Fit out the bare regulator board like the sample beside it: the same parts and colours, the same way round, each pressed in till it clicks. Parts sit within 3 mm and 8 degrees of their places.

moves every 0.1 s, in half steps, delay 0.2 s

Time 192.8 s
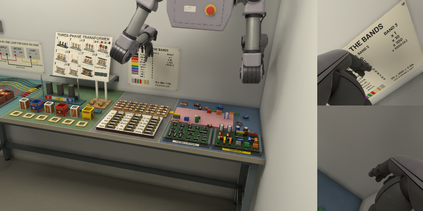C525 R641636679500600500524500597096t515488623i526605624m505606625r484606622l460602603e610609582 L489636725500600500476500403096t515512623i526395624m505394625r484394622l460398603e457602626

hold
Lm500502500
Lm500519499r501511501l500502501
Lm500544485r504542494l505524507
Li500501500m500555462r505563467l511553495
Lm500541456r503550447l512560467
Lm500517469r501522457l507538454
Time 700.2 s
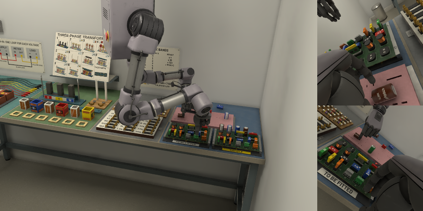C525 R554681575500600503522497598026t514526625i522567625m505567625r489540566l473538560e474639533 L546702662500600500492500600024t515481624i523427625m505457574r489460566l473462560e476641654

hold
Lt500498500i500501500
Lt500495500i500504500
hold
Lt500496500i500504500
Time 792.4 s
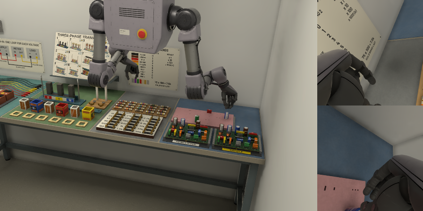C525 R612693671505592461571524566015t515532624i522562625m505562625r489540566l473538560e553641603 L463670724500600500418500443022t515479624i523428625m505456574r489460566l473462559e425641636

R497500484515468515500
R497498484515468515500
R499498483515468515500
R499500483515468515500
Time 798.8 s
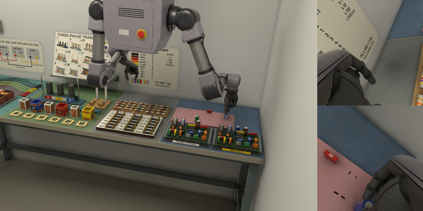C525 R610700667492594468523533592016t513520625i521549621m505552621r488543555l472541551e570634593 L462671722499600499418499443022t515479624i523428625m505456574r489460566l473462559e425641636

hold
hold
hold
hold
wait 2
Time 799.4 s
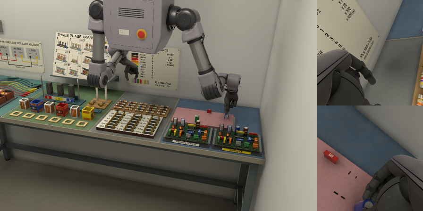C525 R610700667492595468523533592016t513520625i521549621m505552621r488543555l472541551e570634593 L462671722499600499418499443022t515479624i523428625m505456574r489460566l473462559e425641636

hold
hold
hold
hold
hold
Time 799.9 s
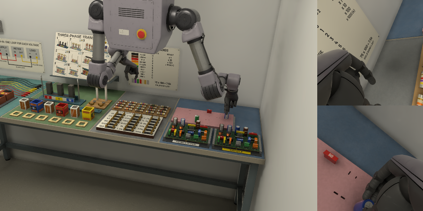C525 R610700667492594468523533592016t513520625i521549621m505552621r488543555l472541551e570634593 L462671722499600499418499443022t515479624i523428625m505456574r489460566l473462559e425641636

hold
hold
hold
hold
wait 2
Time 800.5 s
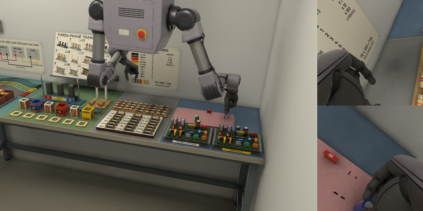C525 R610700667491594468523533592016t513519625i521549621m505552620r488543555l472541551e570634593 L462671722499600499418499443022t515479624i523428625m505456574r489460566l473462559e425641636

hold
hold
R515468553504500498500
R516468554499500498500
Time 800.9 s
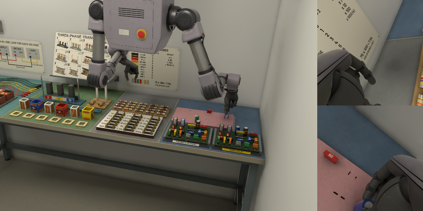C525 R610700668492594468523533592016t513520625i521549621m505552620r488543555l472541551e570634593 L462671722500600499418499443022t515479624i523428625m505456574r489460566l473462559e425641636

R516470554497498499500
R515470557499498498500
R516468556499500498500
R516468556498500501500
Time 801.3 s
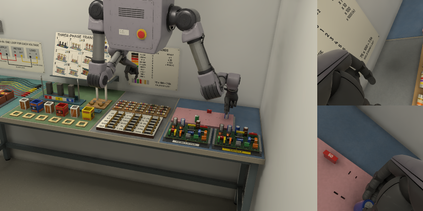C525 R610701668491593465522536591016t513519625i521548620m505552620r488543555l472541551e570634595 L462671722499600499418499443022t515479624i523428625m505456574r489460566l473462559e425641636

R515470557498498501500
R515470557497498499500
R515470557497500499500
R515470559499500498500
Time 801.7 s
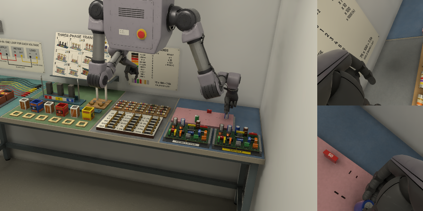C525 R610701668489592461522540589016t513518625i521547620m505552620r488543555l472541551e570635598 L462671722500600499418499443022t515479624i523428625m505456574r489460566l473462559e425641636

R515470557501498497500
R515468557m500493496
hold
hold
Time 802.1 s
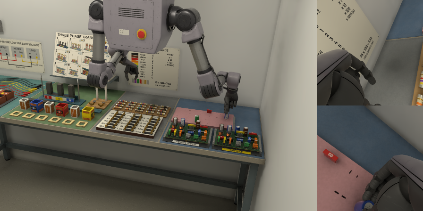C525 R610701668489590458522543588016t512518625i521547620m505551620r488543555l472541551e570635601 L462671722500600499418499443022t515479624i523428625m505456574r489460566l473462559e425641636

hold
hold
hold
hold
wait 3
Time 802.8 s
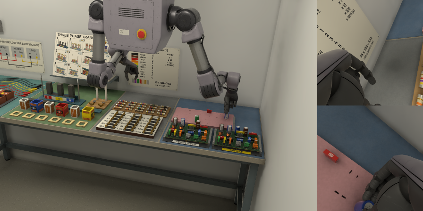C525 R610701668489590458522543588016t512518625i521547620m505551620r488543555l472541551e570635601 L462671722500600499418499443022t515479624i523428625m505456574r489460566l473462559e425641636

hold
hold
hold
hold
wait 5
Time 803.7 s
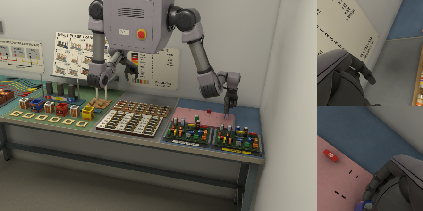C525 R610701668489590458522543588016t512518625i521547620m505551620r488543555l472541551e570635601 L462671722500600499418499443022t515479624i523428625m505456574r489460566l473462559e425641636

hold
hold
hold
hold
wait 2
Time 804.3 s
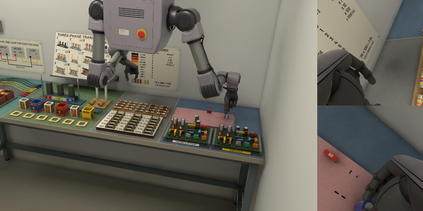C525 R610701668489590458522543588016t512518625i521547620m505551620r488543555l472541551e570635601 L462671722500600499418499443022t515479624i523428625m505456574r489460566l473462559e425641636

hold
hold
hold
hold
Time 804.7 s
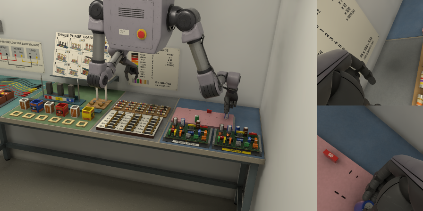C525 R610701668489590458522543588016t512518625i521547620m505551620r488543555l472541551e570635601 L462671722500600499418499443022t515479624i523428625m505456574r489460566l473462559e425641636

hold
hold
hold
hold
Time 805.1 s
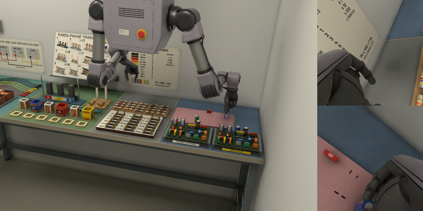C525 R610701668489590458522543588016t512518625i521547620m505551620r488543555l472541551e570635601 L462671722500600499418499443022t515479624i523428625m505456574r489460566l473462559e425641636

hold
hold
hold
hold
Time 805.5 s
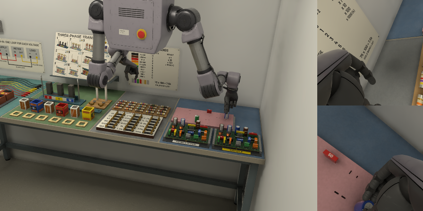C525 R610701668489590458522543587016t512518625i521547620m505551620r488543555l472541551e570635601 L462671722500600499418499443022t515479624i523428625m505456574r489460566l473462559e425641636

hold
R516470554
hold
hold
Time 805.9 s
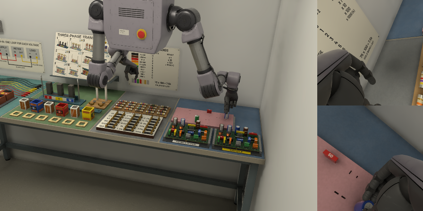C525 R610701668489590458522543587016t512518625i521547620m505551620r488543555l472541551e570635601 L462671722500600499418499443022t515479624i523428625m505456574r489460566l473462559e425641636

hold
hold
hold
hold
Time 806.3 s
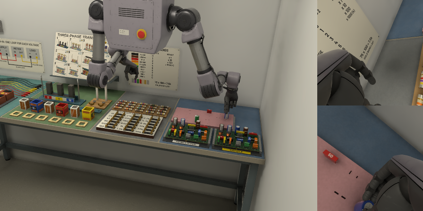C525 R610701668489590458522543587016t512518625i521547620m505551620r488543555l472541551e570635601 L462671722500600499418499443022t515479624i523428625m505456574r489460566l473462559e425641636

hold
hold
hold
hold
hold
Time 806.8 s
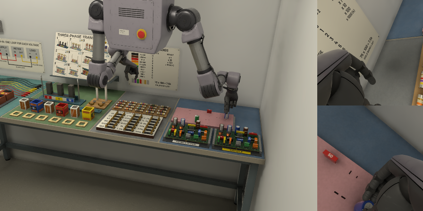C525 R610701668489590458522543587016t512518625i521547620m505551620r488543555l472541551e570635601 L462671722500600499418499443022t515479624i523428625m505456574r489460566l473462559e425641636

hold
hold
hold
hold
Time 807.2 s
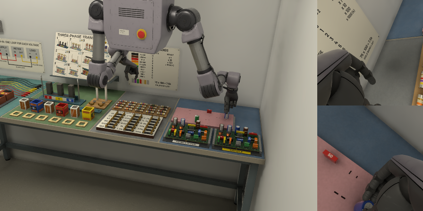C525 R610701668489590458522543587016t512518625i521547620m505551620r488543555l472541551e570635601 L462671722500600499418499443022t515479624i523428625m505456574r489460566l473462559e425641636

hold
hold
hold
hold
hold
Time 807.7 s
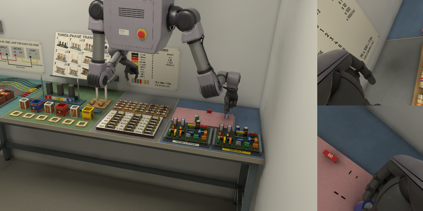C525 R610701668489590458522543587016t512518625i521547620m505551620r488543555l472541551e570635601 L462671722500600499418499443022t515479624i523428625m505456574r489460566l473462559e425641636

hold
hold
hold
hold
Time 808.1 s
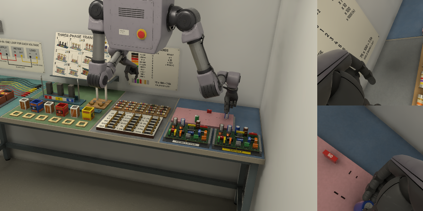C525 R610701668489590458522543587016t512518625i521547620m505551620r488543555l472541551e570635601 L462671722500600499418499443022t515479624i523428625m505456574r489460566l473462559e425641636

hold
hold
hold
hold
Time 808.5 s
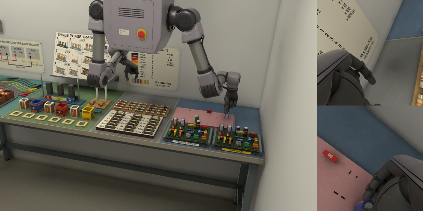C525 R610701668489590458522543587016t512518625i521547620m505551620r488543555l472541551e570635601 L462671722500600499418499443022t515479624i523428625m505456574r489460566l473462559e425641636

R516472554
R516472554504500498500
hold
R515472553504498498500
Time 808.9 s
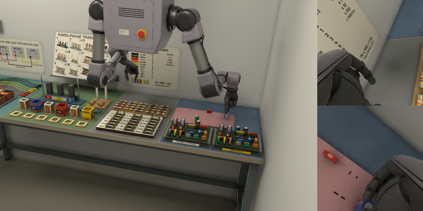C525 R610701669489590458522544587016t512518625i520547620m505551620r488543555l472541551e570635602 L462671722500600499418499443022t515479624i523428625m505456574r489460566l473462559e425641636

hold
R516472554
hold
hold
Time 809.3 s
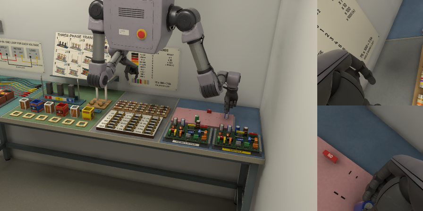C525 R610701669489590457521544587016t512518625i520547620m505551620r488543555l472541551e570635602 L462671722500600499418499443022t515479624i523428625m505456574r489460566l473462559e425641636

hold
hold
hold
R516472554504500498500
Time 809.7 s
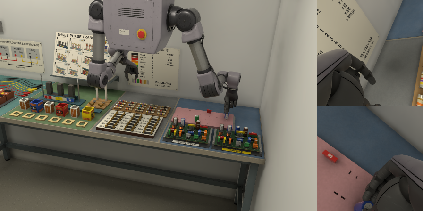C525 R610701669489590457521544587016t512518625i520547620m505551619r488543555l472541551e570635602 L462671722500600499418499443022t515479624i523428625m505456574r489460566l473462559e425641636

hold
hold
hold
hold
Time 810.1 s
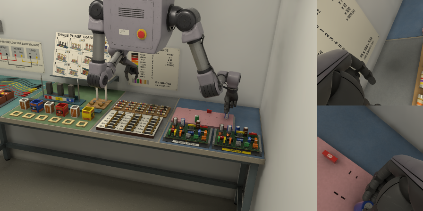C525 R611701669488589457522545587016t512518625i520546620m505551619r488543555l472541551e570635603 L462671722500600499418499443022t515479624i523428625m505456574r489460566l473462559e425641636

hold
hold
hold
R515472553504498498500
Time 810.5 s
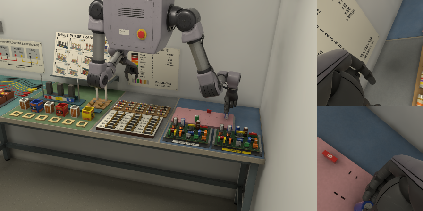C525 R610701669488589457522545587016t512518625i520546620m505551619r488543555l472541551e570635603 L462671722500600499418499443022t515479624i523428625m505456574r489460566l473462559e425641636

hold
hold
hold
hold
